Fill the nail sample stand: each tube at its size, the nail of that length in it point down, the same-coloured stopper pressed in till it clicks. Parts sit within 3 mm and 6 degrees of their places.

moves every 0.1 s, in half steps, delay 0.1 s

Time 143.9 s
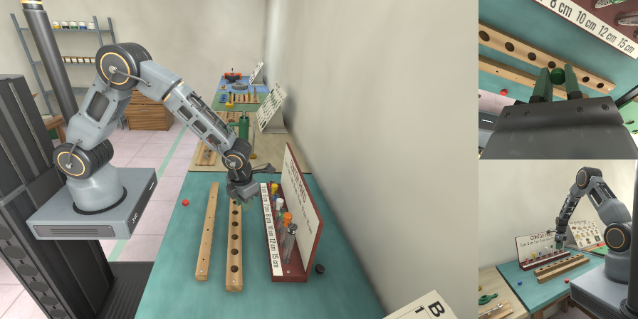C531 R507624388515598510555500416023e433522390

R549488492500536500500
R551486493500534500500
R556488491500534500500
R560488490500536500500
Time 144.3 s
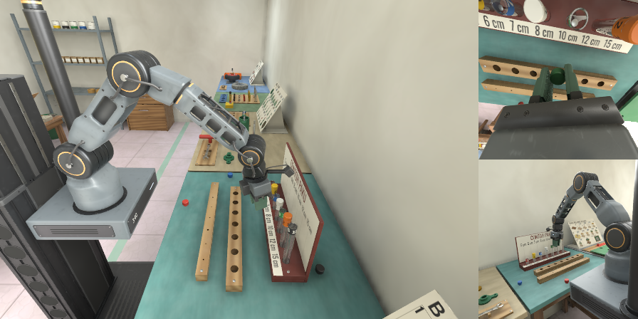C531 R517621387516598506534501406023e438526390

R563490489500536500500
R565492490498532499500
R554502490499524497500
R537510494501516498500
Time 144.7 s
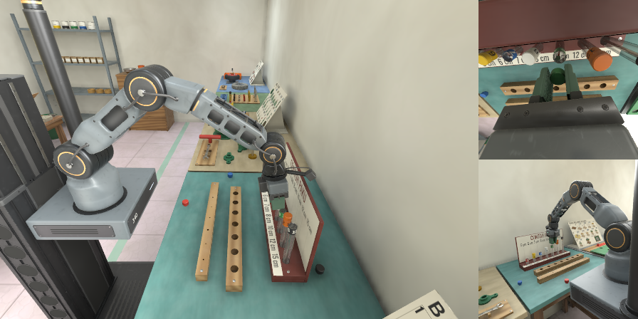C531 R532619384517599501506500400023e446534389

R517512496
R505508498500502500500
hold
hold
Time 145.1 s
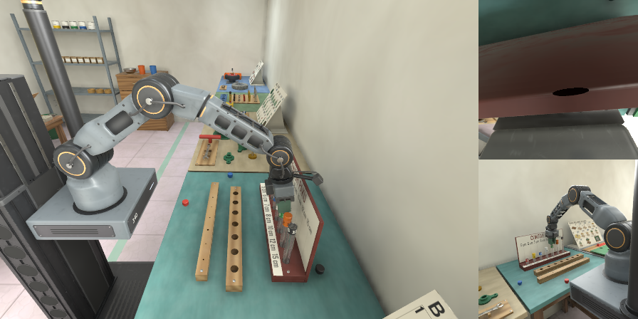C531 R536621383518598500501500400023e449539389

R500504500
R500508500
R500512500
R500516500
R500524500
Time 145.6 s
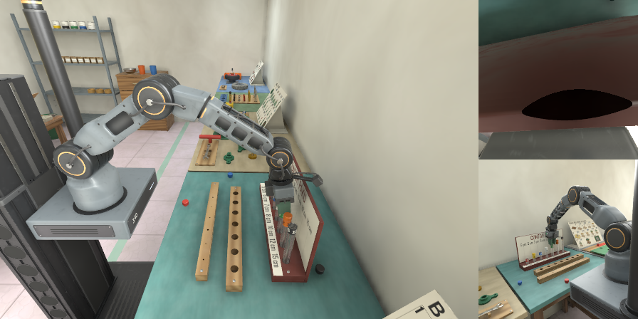C531 R536623383518598500501500400023e450539389

R500528500
R497530501
hold
hold
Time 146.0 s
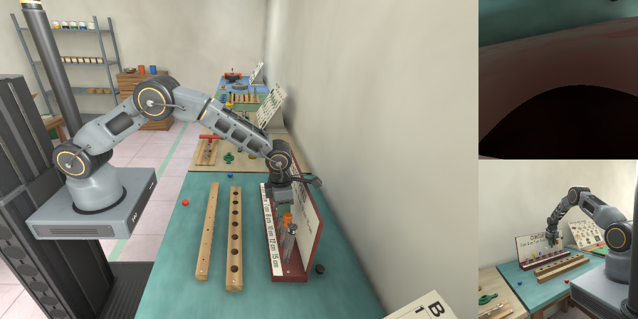C531 R536624383519598500501500400023e450540389

hold
R500514500499500502500
R500502500500500500512
R500500500
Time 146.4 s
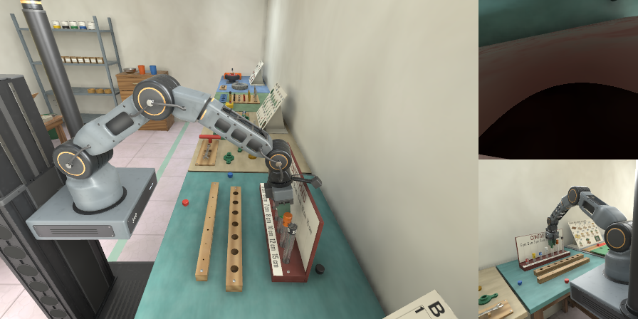C531 R536624384519598500501500400023e450540389

hold
hold
hold
hold
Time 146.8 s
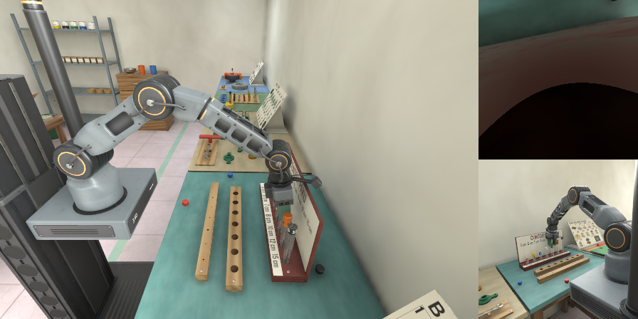C531 R536624384519598500501500400035e450539389

R500496500
R500482500
R497470501500500500504
R486470507500504500500
R470480516500510500500
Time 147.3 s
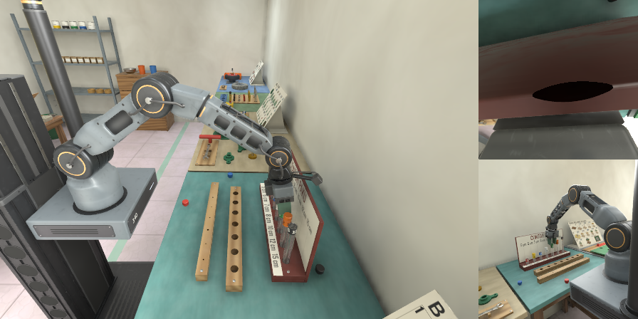C531 R536621384519598500501500400035e449538389

R443496528500518500500
R421510539500526500500
R411518543500532500500
R413522542499534502500
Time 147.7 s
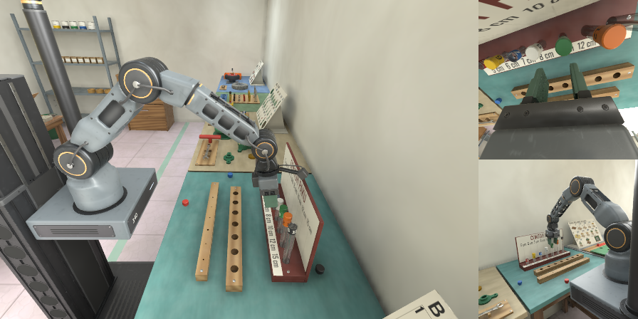C531 R527619388519598498491500400039e441529393

R417524539501536503500
R423526535501538503500
R427528530500538500500
R429532529500538500500
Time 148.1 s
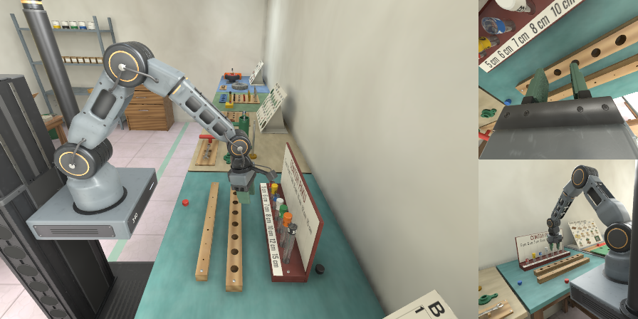C531 R506625398517598493462500408039e432522397

R430532527501538503500
R431530525501538503500
R431526525502538501500
R430522527500538500500
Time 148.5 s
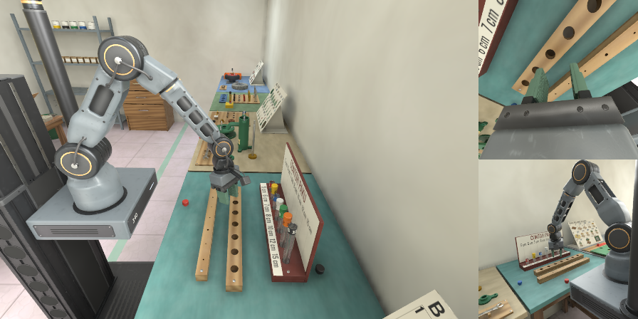C531 R491631404514598488437500422039e428519401

R427520530500536500500
R424520531502536501500
R419520533502538501500
R416522534501538503500
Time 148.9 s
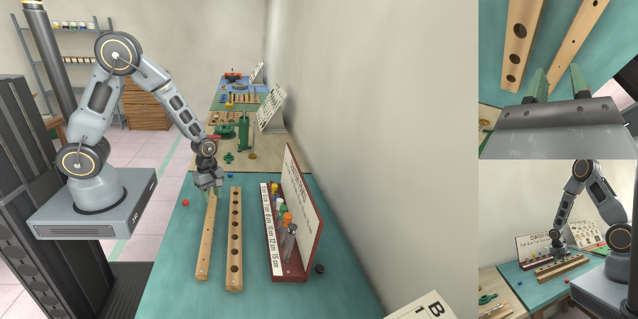C531 R475636410511598485418500442039e424517405

R409526536501536503500
R411528537500534500500
R427530530500526500500
R450530520502516501500
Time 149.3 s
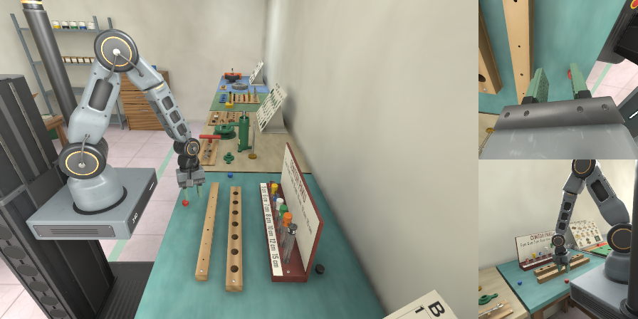C531 R456641418506598483406500466039e420516410

R476522512502508501500
R492512503
R500504500
hold
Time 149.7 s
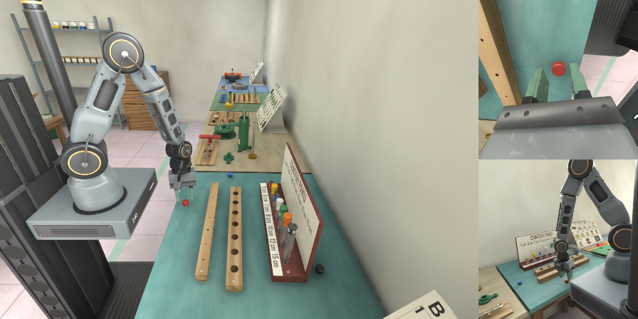C531 R449646421505598483404500473039e421517414

hold
hold
R499512502
R497526501
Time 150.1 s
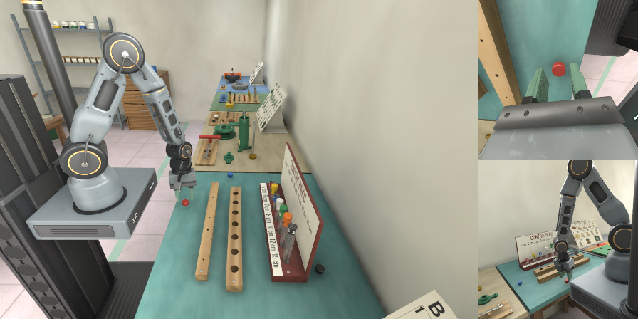C531 R449646421505599483404500473039e421517414

R499532502
R500528500500502500500
R500516500
hold
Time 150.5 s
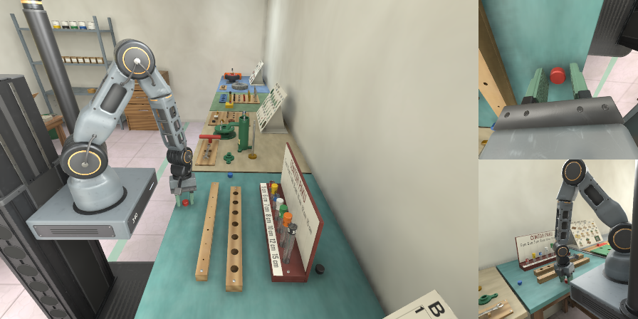C531 R448653421504598483403500474039e427521417

hold
R500500500500500500461
hold
hold
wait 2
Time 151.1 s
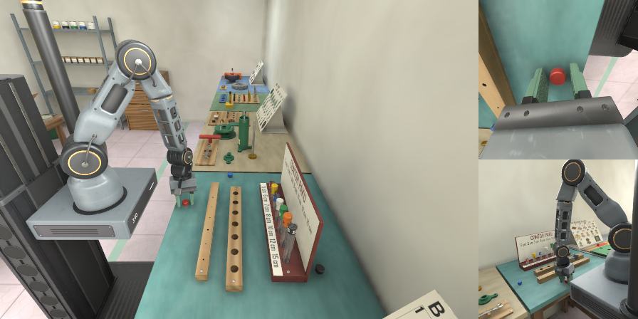C531 R449653421504598483403500474036e427522418

hold
hold
hold
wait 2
R506484500500496500500
